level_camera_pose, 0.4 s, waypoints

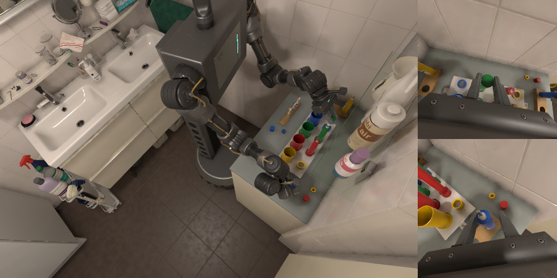R 234 992 252, 65 74 14, 20 0 -98, 48. L 422 865 514, 50 76 -42, -64 0 -77, 25. Base. Camera 1093, -14 88 46, 99 16 0
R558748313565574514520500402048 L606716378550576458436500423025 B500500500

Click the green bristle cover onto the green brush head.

R558748313566574513520500402048 L605716379550576458436500423015
